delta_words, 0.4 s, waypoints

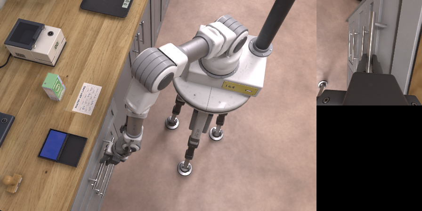R -200 1160 300, -50 86 -7, -85 -47 23, 12. Camera 1952, 1 91 42, 100 -1 0

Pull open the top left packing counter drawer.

R right 150 near 40 tipaway 0 close 12
